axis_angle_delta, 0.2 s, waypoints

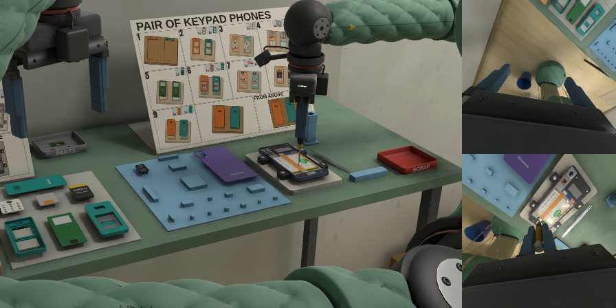R 557 -232 115, -1 -1 -100, 51 -86 0, 15. L 549 328 302, 0 0 -100, 0 -100 0, 110. Camera -111 798 604, 58 -71 -41, -77 -64 3

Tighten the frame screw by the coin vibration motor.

right position: -1.5 0.8 -0.1; rotation: 0.00 0.00 1.00 12.5; gripper: 0.0
left position: 0.0 0.0 0.0
